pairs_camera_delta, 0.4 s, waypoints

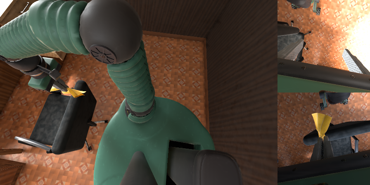R -327 -19 564, 0 37 93, -17 92 -36, 3. L -432 496 377, 0 36 93, -17 92 -36, 110. Base. Head -80 69. Camera 1742, 0 -37 -93

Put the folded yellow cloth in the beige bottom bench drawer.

R: position x=+0 y=+0 z=+0 rotation rx=+0.0 ry=+0.0 rz=+0.0 grip=-2 | L: position x=+0 y=+0 z=+0 | base forward=+0 left=-125 turn_left=-0.1 | head pan=+0.1 tilt=+0.0
